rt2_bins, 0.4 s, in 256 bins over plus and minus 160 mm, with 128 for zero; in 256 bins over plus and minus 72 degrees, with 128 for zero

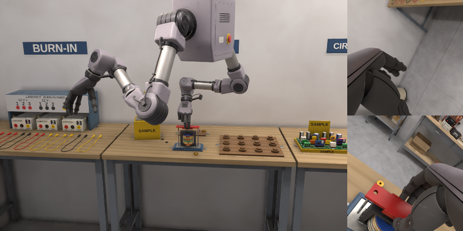R 217 -268 127, 0 0 -100, -34 94 0, 29, tips 15 25 124, 22 69 125, 5 69 125, -12 43 55, -28 40 51. L 361 395 352, -16 28 -95, -99 -2 16, 96, tips 15 12 123, 26 -105 124, 5 -106 125, -16 -106 122, -40 -102 103. Base. Camera -600 1405 686, 46 -85 -26, -88 -47 -2

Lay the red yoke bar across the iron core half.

0 127 127 125 127 128 130 217 128 128 128 128 128 128 128 128 128 128 128 128 128 128 128 128 128 128 128 128 128 0 128 128 128 128 128 128 128 128 128 128 128 128 128 128 128 128 128 128
